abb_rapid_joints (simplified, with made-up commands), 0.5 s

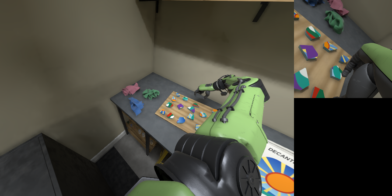R joints -51 88 35 60 74, 280 -747 120, 5 -7 -100, 97 25 4, 28, tips 15 17 124, 15 76 125, 6 44 74, -10 40 66. Torso joints 737. Base. Head -40 45. Camera 124 -72 675, 54 -44 -72, -64 -77 0
MoveAbsJ [-50.8,88.5,34.7,60.2,73.9], v10, fine, tool0;
g_MoveTo 27.9;
Set_thumb [15.1,17.0,124.1];
Set_index [15.2,76.2,124.9];
Set_middle [6.1,43.5,74.2];
Set_ring [-9.9,40.2,66.0];
Set_torso [736.5];
Set_base [0.0,0.0,0.0];
Set_head [-40.0,45.0];

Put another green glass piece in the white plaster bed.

MoveAbsJ [-51.1,85.9,40.4,46.0,100.1], v150, fine, tool0;
Set_thumb [15.2,16.8,124.1];
Set_index [15.1,75.8,125.0];
Set_middle [6.3,43.6,73.6];
Set_ring [-9.9,40.2,66.6];
Set_head [-39.8,45.0];
